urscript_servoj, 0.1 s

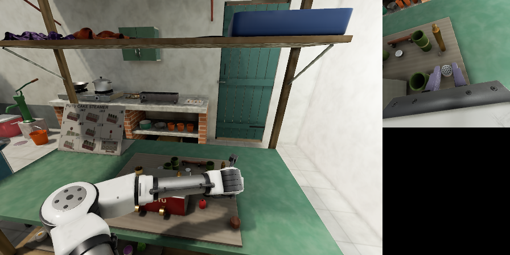R joints -72 100 90 128 -54 -69 103, 771 77 66, 70 13 -71, 17 -98 0, 28. Torso joints 535. Base. Head 20 24. Camera 257 32 540, 86 31 -41, 34 -94 0
servoj([-1.2521, 1.7452, 1.5694, 2.2321, -0.9426, -1.2000, 1.8026])
rq_move(191)
set_torso([0.535])
set_base([0.000, 0.000, 0.0000])
set_head([0.3510, 0.4213])

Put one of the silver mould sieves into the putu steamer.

servoj([-1.3042, 1.8106, 1.4551, 2.2480, -1.0611, -1.2822, 1.7796])
rq_move(196)
set_base([0.000, 0.000, 0.0001])
